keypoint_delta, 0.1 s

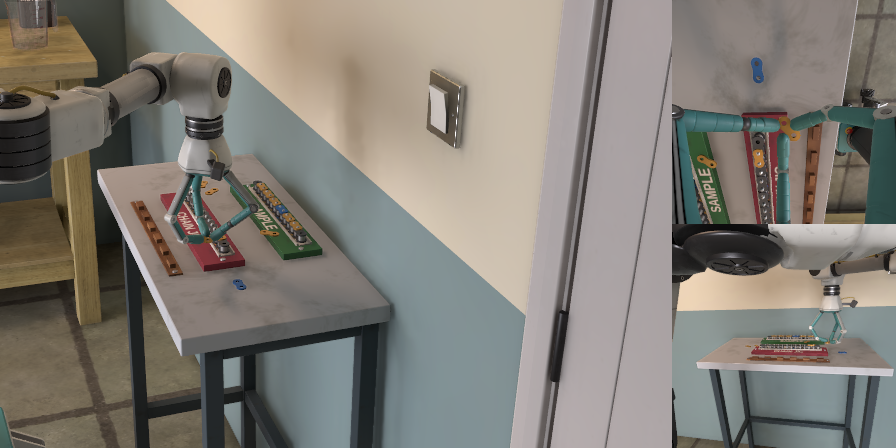R -192 716 1503, 0 100 0, -99 0 16, 13, tips 0 -12 167, 12 8 168, -11 5 167. Base. Camera 756, 1 40 92, 100 -3 0

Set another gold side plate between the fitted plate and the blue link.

R501493539486500498514500502t500501500i497497498m501500500 B500500500
